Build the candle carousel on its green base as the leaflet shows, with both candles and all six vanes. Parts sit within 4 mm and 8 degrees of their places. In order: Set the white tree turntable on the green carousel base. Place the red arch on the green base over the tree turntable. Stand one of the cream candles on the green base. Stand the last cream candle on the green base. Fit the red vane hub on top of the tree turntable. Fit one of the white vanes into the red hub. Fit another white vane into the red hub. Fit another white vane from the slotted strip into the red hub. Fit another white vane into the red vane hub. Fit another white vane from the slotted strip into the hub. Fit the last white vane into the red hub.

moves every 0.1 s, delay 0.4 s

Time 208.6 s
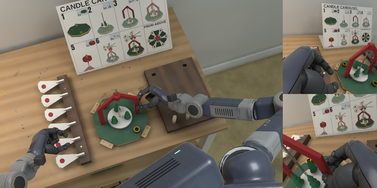C564 R494809389420556476472501596005t516536624i524556626m507556625r490543556l478542551e607745354 L435780344565570528531509405008t515469624i516437625m506456575r490460566l479461560e407765228

R501504497503500501500e499503500
R501509495506500501500t500511497i499494498m499495498e497505501
R500507495505500500500t500504499i500498499m500498499e497505501
Rt500499500i500501500m500501500e498502501
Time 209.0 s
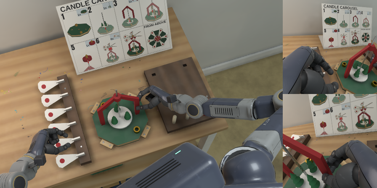C564 R494809389421557476472501596005t516536624i524556626m507556626r490543556l478542551e607744355 L435780344565570528531509405008t515469624i516437625m506456575r490460566l479461560e407764228

Rt500498500i500502500m500502500
Rt500497500i499503500m500503500
Rt500496500i500504500m500504500
Rt500490500i500512500m500511500r500498503l500499504
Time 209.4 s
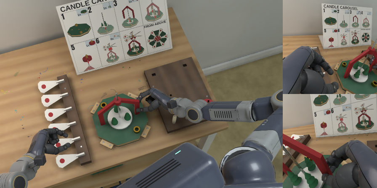C564 R494812388421557480472495596006t516535625i525557626m507556626r490543556l478542551e606745356 L435780344565570528531509405008t515469624i516437625m506456575r490460566l479461560e407765228

Rt500492500i500510500r500499503l500499503
Rr500498506l501498506
Rl501500503
Rl500500503
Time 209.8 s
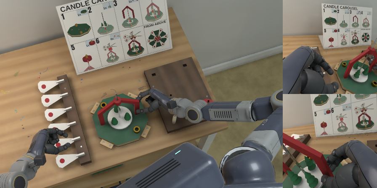C564 R494812388421558480472495596015t516531625i524561626m507561626r490543556l478541551e606745356 L435780344565570528531509405008t515469624i516437625m506456575r490460566l479461560e407765228

Rr500500502l500500502
Rr500500502
Rr500500502
Rr500500502l501500501
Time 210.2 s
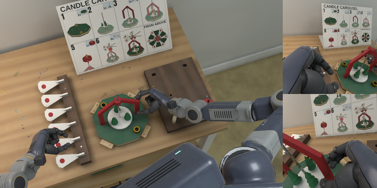C564 R494812387421557480472495596030t515524625i524570626m507569626r490541562l478540557e606745356 L435780344565570528531509405008t515469624i516437625m506456575r490460566l479461560e407765228

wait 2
Re503507495
Re508517487
Re508522484
Re506519486
hold
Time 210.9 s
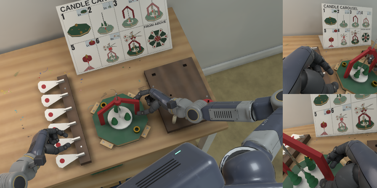C564 R494812388421557480472495596030t515524625i524570626m507569626r490541566l479540559e606745356 L435780344565570528531509405008t515469624i516437625m506456575r490460566l479461560e407765228

Re502510493
hold
Re501507495
R502498499
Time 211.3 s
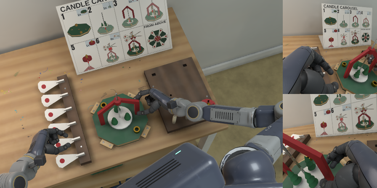C564 R494812387421557480472495596030t515524625i524570626m507569626r490541566l479540559e609753350 L435780344565570528531509405008t515469624i516437625m506456575r490460566l479461560e407765228

R507494501
R515489503
R524482502500501499500
R530476499500503496500
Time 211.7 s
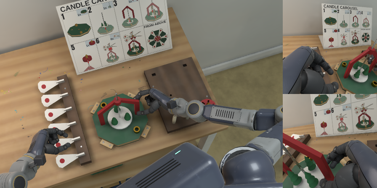C564 R494812388421558480472495596030t515524625i524570626m507569626r490541566l479540559e610756348 L435780344565570528531509405008t515469624i516437625m506456575r490460566l479461560e407765228

R534472495500505493500
R535470490500507491500e511427501
R535470487500508489500e504422496
R534472487500508489500
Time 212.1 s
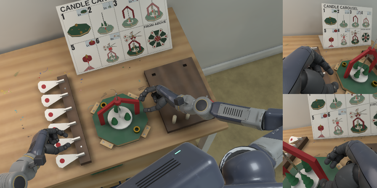C564 R500807389421558480473495596030t515524625i524570626m507569626r490541566l479540559e614751345 L435780344565570528531509405008t515469624i516437625m506456575r490460566l479461560e407765228

R522482492500505493500
R508493497
hold
R500500500500500500500
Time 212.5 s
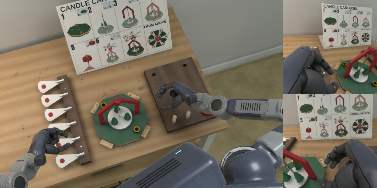C564 R518794385429570489483498599030t515524625i524570626m507569626r490541566l479540559e619720344 L435780344565570528531509405008t515469624i516437625m506456575r490460566l479461560e407764228

hold
hold
hold
hold
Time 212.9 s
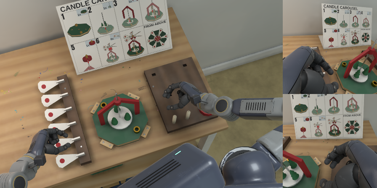C564 R521791384432572491487499599030t515524625i524570626m507569626r490541566l479540559e619709342 L435780344565570528531509405008t515469624i516437625m506456575r490460566l479461560e407765228

hold
R500500499
hold
R500499498
hold
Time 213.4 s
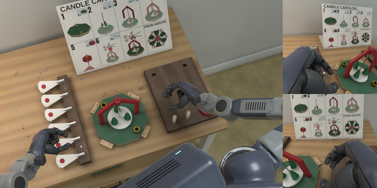C564 R521791384432573492487499599030t515524625i524570626m507569626r490541566l479540559e618708342 L435780344565570528531509405008t515469624i516437625m506456575r490460566l479461560e407765228

hold
hold
hold
R500499498500499502500
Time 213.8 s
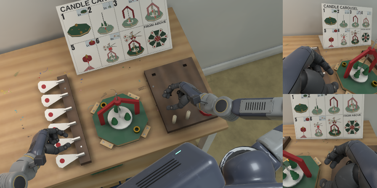C564 R521791383432573492487499599030t515524625i524570626m507569626r490541566l479540559e618708342 L435780344565570528531509405008t515469624i516437625m506456575r490460566l479461560e407765228

R501498496500497503500e507508493
R502498494500497503500e510509490
R503498493500496504500e512513487
R504499492500496504500
R508501492500496502500
R510503492500496501500
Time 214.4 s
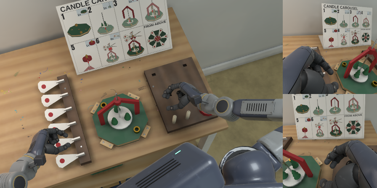C564 R521791383430571490485499599030t515524625i524570626m507569626r490541566l479540559e620710341 L435780344565570528531509405008t515469624i516437625m506456575r490460566l479461560e407765228

R513505494500497500500
R517508495500498498500e513523473
R520511497500500496500e512525471
R524514500500502494500e510524470
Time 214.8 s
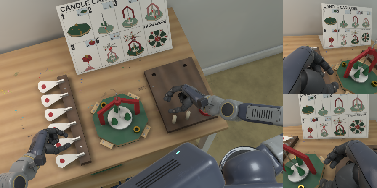C564 R523790380428568486479498598030t515524625i524570626m507569626r490541566l479540559e626717334 L435780344565570528531509405008t515469624i516437625m506456575r490460566l479461560e407765228

R526514502501504493500e508522470
R527514503501505492500e505519473
R528514505501506492500e503518475
R527512506501507492500e501517478
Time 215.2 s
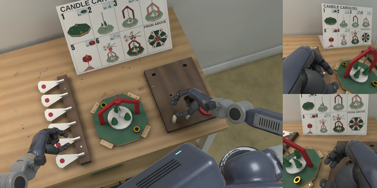C564 R530794378430569484476499597030t515524625i524570626m507569626r490541566l479540559e631727322 L435780344565570528531509405008t515469624i516437625m506456575r490460566l479461560e407765228

R525510506501507492500e500515481
R521507505500506494500e499512485
R516505503500505496500
R510503502501503497500
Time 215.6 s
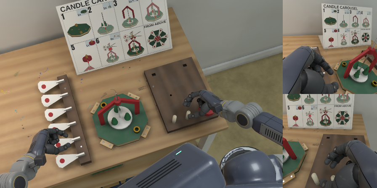C564 R542801379437577490484500599030t515524625i524570626m507569626r490541566l479540559e633736310 L435780344565570528531509405008t515469624i516437625m506456575r490460566l479461560e407765228

R505501500
R501500499
R500500499
hold
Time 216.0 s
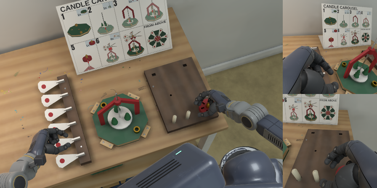C564 R550804382443582495492501600030t515524625i524570626m507569626r490541566l479540559e633741303 L435780344565570528531509405008t515469624i516437625m506456575r490460566l479461560e407765229

hold
R496504499
R489510498
R483516498
R480519498
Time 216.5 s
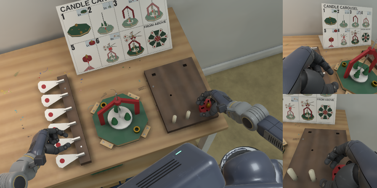C564 R552805383444583496494500600030t515524625i524570626m507569626r490541566l479540559e633742302 L435780344565570528531509405008t515469624i516437625m506456575r490460566l479461560e407765228

R482518498
R487513498
R493507498
hold
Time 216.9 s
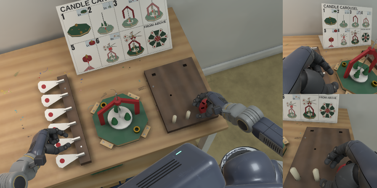C564 R548809382444583496494500600030t515524625i524570626m507569626r490541566l479540559e631749302 L435780344565570528531509405008t515469624i516437625m506456575r490460566l479461560e407765228

R500500499
Rt500503500i500496500m500497500
Rt500506500i500493500m500494500
Ri500493500m500494500
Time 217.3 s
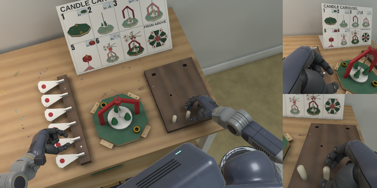C564 R542815382444583496494500600030t515524625i524570626m507569626r490541566l479540559e627760303 L435780344565570528531509405008t515469624i516437625m506456575r490460566l479461560e407765228

Rt499506499i500492499m500494499
Rt499505499i500493499m500494499
Rt500504500i500493500m500494500
Rt500503500i500495500m500495500
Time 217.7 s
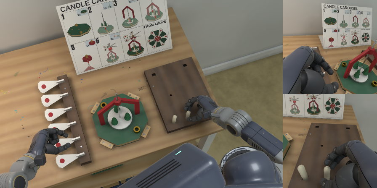C564 R542815382444583496494500600027t516526625i524568626m506568626r490541566l479540559e627760303 L435780344565570528531509405008t515469624i516437625m506456575r490460566l479461560e407765228

Rt500498500i500494500m500495500
Rt500501499i499498499m500499499
Rt501507498i499497499m500498499r500500499
Rt501512497m499498498r500500497l500500497
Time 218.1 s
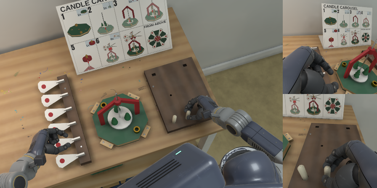C564 R542815382444583496494500600010t515533624i524557626m507559625r490541566l479540559e627760303 L435780344565570528531509405008t515469624i516437625m506456575r490460566l479461560e407765228

Ri499497499
Rt501509498i499495498m500496498r500500497l501500497
Rr500500497l501501498
Rt501507498l501501498
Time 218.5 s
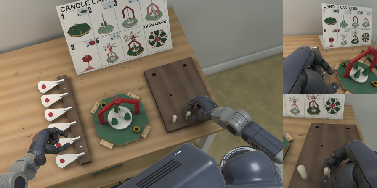C564 R542815382444583496494500600009t515532624i524555626m507556625r490541565l479540559e627760303 L435780344565570528531509405008t515469624i516437625m506456575r490460566l479461560e407765228

Rr500500497l500500498
R500492499t501508498l500500498e504492504
R500481499r500501497l500500498e508481509
R500468499e510474509
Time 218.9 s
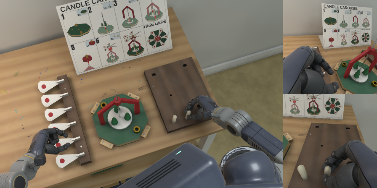C564 R542815382444583496494500600007t515534624i524555626m507557625r490541562l479540556e627760303 L435780344565570528531509405008t515469624i516437625m506456575r490460566l479461560e407765228

R500459499r500501498l500501498e510472507
R496455498500501501500e507478506
R489455495500502501500e503488507
R475468491500504502500r500501499e495511513
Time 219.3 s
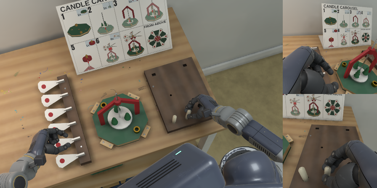C564 R542812382445583497494500600007t515534624i524554625m507557625r490541559l479540553e628756304 L435780344565570528531509405008t515469624i516437625m506456575r490460566l479461560e407765228

R462486488500506503500e483538519
R454496486500507504500
R452499485501507504500
R452500484501508504500
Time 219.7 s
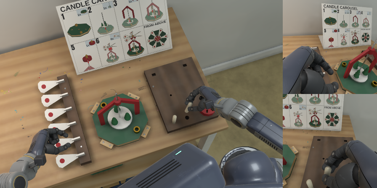C564 R540793381444583497496500600007t515534624i524554625m507557625r490542557l478541551e631747307 L435780344565570528531509405008t515469624i516437625m506456575r490460566l479461560e407765228

R453500484501508505500
R454504484501508504500e449542518
R456511485500507503500e449535512
R466521489500506503500e465524500
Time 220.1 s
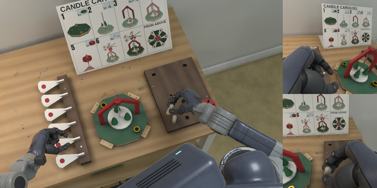C564 R521790376440580503505500600007t515534624i524554625m507557625r490542556l478541551e621767316 L435780344565570528531509405008t515469624i516437625m506456575r490460566l479461560e407765228

R480532493
R492532496501501501500
R499526498
R501516499
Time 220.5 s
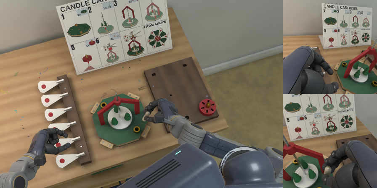C564 R503791371436576510516500599007t515534624i524554625m507557625r490542556l478541551e599786324 L435780344565570528531509405008t515469624i516437625m506456575r490460566l479461560e407765228

hold
hold
hold
hold
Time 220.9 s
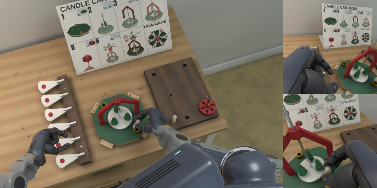C564 R494804369435575513520500598007t515534624i524554625m507557625r490542556l478541551e597789321 L435780344565570528531509405008t515469624i516437625m506456575r490460566l479461560e407765228

hold
hold
R502499500
hold
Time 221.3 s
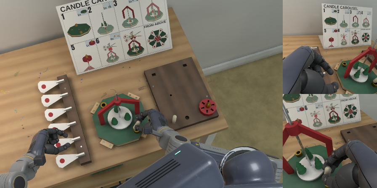C564 R494806369435575513520500598007t515534624i524554625m507557625r490542556l478541551e597788321 L435780344565570528531509405008t515469624i516437625m506456575r490460566l479461560e407765228

hold
R500502500498500498500
R500504500497500496500
R501503500498500496500
R503502499
R503501498500500500500
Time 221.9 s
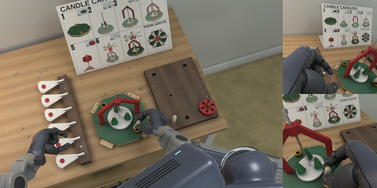C564 R495806369435575513520500598007t515534624i524554625m507557625r490542556l478541551e597788321 L435780344565570528531509405008t515469624i516437625m506456575r490460566l479461560e407765228

R503501498
R503501499
R503501499
R500501500499500497500
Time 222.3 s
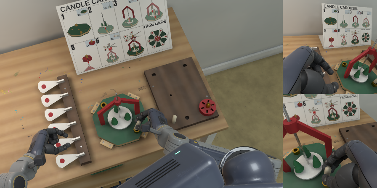C564 R495807369439578511520502598007t515534624i524554625m507557625r490542556l478541551e595789322 L435780344565570528531509405008t515469624i516437625m506456575r490460566l479461560e407765228

R497500500499500494500
R495500500499500493500
R496501500499500494500
R498501500
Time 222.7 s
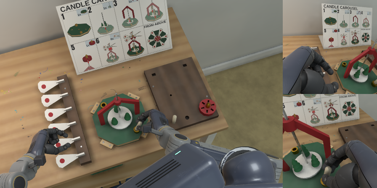C564 R496808369438578511520502598006t515534624i524554625m507557625r490542556l478541551e597788321 L435780344565570528531509405008t515469624i516437625m506456575r490460566l479461560e407765228

R500500500500500499500
R501499499m499497499r499501500
hold
R501500499
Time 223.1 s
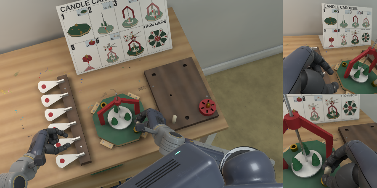C564 R494809369446583509520502598006t515534624i524554625m507557625r490542556l478541551e590792323 L435780344565570528531509405008t515469624i516437625m506456575r490460566l479461560e407765228

R499502499500500498500
R498505499501500495500t500505498i499497499m500498499
R498506499501500494500r500499501l501500501
R498505499501500495500t500504499i499498500m500498500l500500501
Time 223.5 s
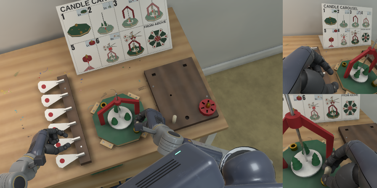C564 R494809369447584509520502598006t515534624i524554625m506557625r490543556l478541551e589792323 L435780344565570528531509405008t515469624i516437625m506456575r490460566l479461560e407765228

R499503499t500502500i500499500m500499500r500501500
R501501499500500499500t500499500i500501500m500501500r500501499l500500499
Rt500498500i500502500m500502500
Rt500497500i500504500m500504500
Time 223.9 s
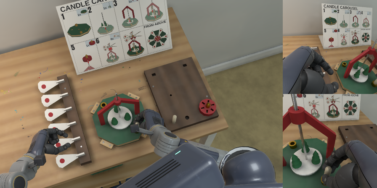C564 R493811369452587510520500598007t515534624i524554625m506557625r490543556l478541551e586793323 L435780344565570528531509405008t515469624i516437625m506456575r490460566l479461560e407765228

Rt500496500i500504500m500505500
Rt500492500i500513499m500510500r500498503l501499504
Rt500494500r500497504l500499503
Ri500508500r500498507l501498506
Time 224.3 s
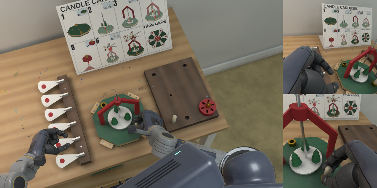C564 R493812369454588510520500598009t515533624i524555626m506558625r490543556l478541551e584794323 L435780344565570528531509405008t515469624i516437625m506456575r490460566l479461560e407765228

hold
Rr500500504l500500503
Ri499500500r500500502l500500502
Rr500500502
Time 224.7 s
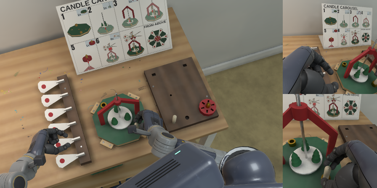C564 R493812369454588510520500598023t515527624i524564625m506566625r490542558l478541553e584794323 L435780344565570528531509405008t515469624i516437625m506456575r490460566l479461560e407765228

hold
Rr500500501l501500501
R502498499
R508493498
R517486498500499500500
R528484502500495501500
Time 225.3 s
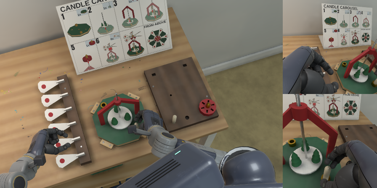C564 R493812369454588510520500598030t515524624i523569626m506569625r490540565l478539559e584794323 L435780344565570528531509405008t515469624i516437625m506456575r490460566l479461560e407765228

R536485506500490502500e552470504
R541490511500486502500e563457499
R543495514499483502500
R543496515498482503500
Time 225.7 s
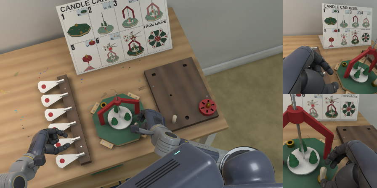C564 R496809369454588510520500598030t515524624i523569626m506569625r490540566l479539559e587793324 L435780344565570528531509405008t515469624i516437625m506456575r490460566l479461560e407765228

R541496515499483503500
R536495515500485503500e537427501
R531496513499486503500
R526498509498487503500
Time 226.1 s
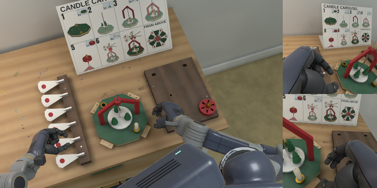C564 R513805373451587500500500600030t515524624i523569626m506569625r490540566l479539559e612775323 L435780344565570528531509405008t515469624i516437625m506456575r490460566l479461560e407765228

R517501504498489503500e498429525 Le500499500
R514503507500493502500e491451522
R514506510502496500500e499493502
R512506507501495500500
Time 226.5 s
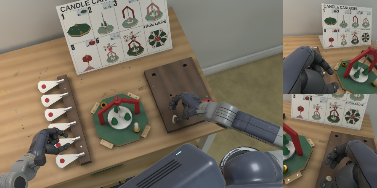C564 R527803377449585488479501598030t515524624i523569626m506569625r490540566l479539559e629744323 L435780344565570528531509405008t515469624i516437625m506456575r490460566l479461560e407765228

R502509498500494502500
R492515493
R490514494
hold
